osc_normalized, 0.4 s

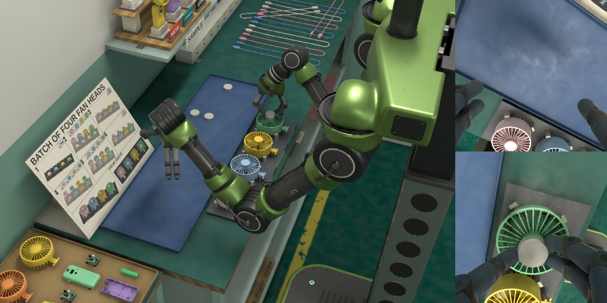R 414 -306 91, 0 0 -100, -94 -34 0, 28, tips 0 -22 145, 12 22 146, -12 23 147. L 581 103 166, 0 0 -100, 42 -91 -1, 103, tips 0 61 146, 12 -59 146, -12 -59 147. Base. Camera -18 1197 1348, 27 -68 -68, -93 -37 0

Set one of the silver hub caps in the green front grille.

[-0.004, 0.002, -0.042, 0.000, 0.000, 0.000, 0.79, 0.000, 0.000, 0.000, 0.000, 0.000, 0.000, 0.000, 0.000, 0.000, 0.000, 0.000, 0.000, 0.000, 0.000, 0.000, -0.63, 0.000, 0.000, 0.000, 0.000, 0.000, 0.000, 0.000, 0.000, 0.000, 0.000, 0.000, 0.000]
